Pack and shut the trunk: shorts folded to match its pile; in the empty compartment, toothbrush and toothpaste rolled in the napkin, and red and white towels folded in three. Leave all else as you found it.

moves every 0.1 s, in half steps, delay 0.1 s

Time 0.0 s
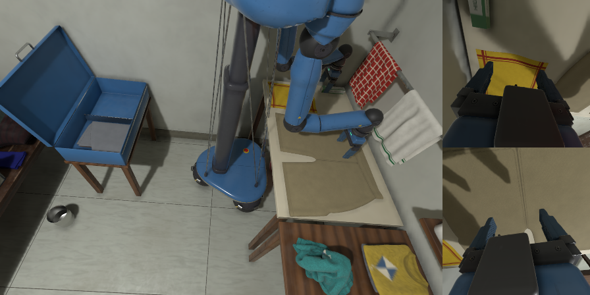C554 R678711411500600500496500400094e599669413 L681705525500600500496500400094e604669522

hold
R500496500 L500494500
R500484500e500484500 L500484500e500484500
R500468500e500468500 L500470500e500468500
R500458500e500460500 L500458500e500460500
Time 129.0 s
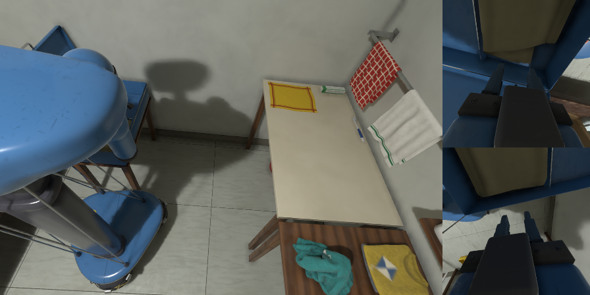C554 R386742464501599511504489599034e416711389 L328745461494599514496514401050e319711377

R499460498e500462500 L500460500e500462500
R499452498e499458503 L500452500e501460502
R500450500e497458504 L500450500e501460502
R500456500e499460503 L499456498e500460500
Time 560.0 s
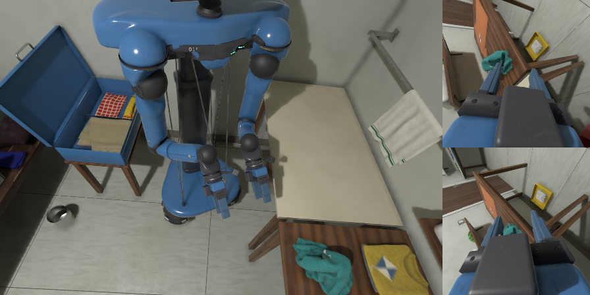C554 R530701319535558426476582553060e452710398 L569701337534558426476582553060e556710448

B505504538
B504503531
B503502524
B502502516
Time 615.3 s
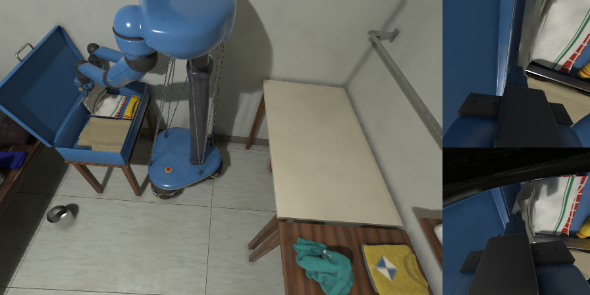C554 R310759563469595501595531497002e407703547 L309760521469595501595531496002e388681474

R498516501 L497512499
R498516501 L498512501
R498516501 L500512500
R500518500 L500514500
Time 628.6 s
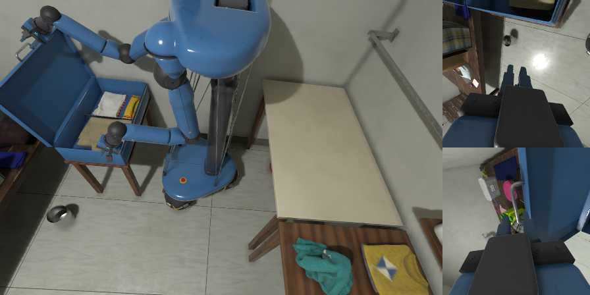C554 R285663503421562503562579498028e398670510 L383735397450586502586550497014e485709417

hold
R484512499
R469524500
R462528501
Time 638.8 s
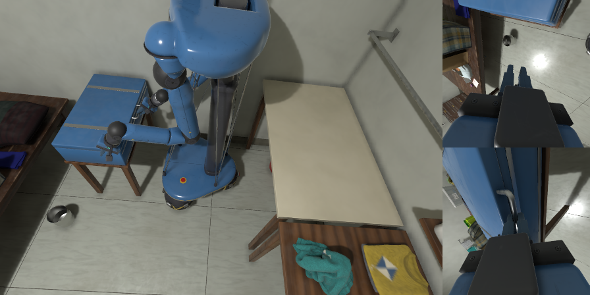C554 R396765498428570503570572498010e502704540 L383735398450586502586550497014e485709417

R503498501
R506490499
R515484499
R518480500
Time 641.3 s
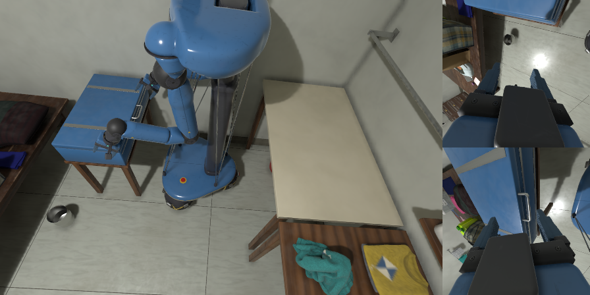C554 R406732509443582502582557497094e514700535 L385727396450586502586550497081e483710417

R497478508 L506476495
R498486505 L503486496
hold
L500500500
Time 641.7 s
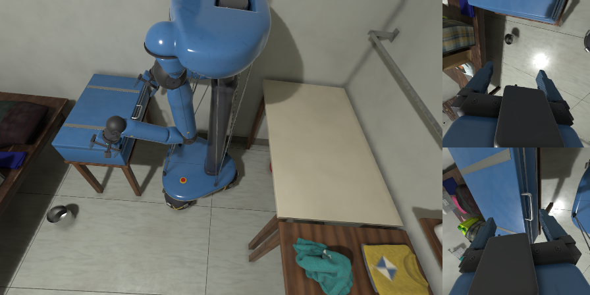C554 R406729510443582502582557497094e513700534 L385724395450586502586550497094e482710417

hold
hold
hold
hold
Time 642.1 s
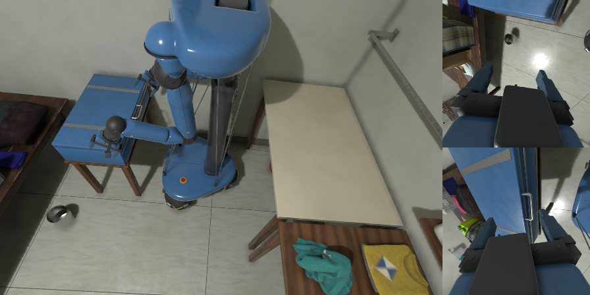C554 R406729510443582502582557497094e513700534 L385724395450586502586550497094e482710417

hold
hold
hold
hold
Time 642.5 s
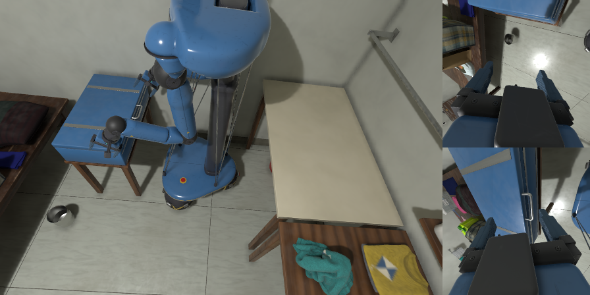C554 R406729510443582502582557497094e513700534 L385724395450586502586550497094e482710417

done
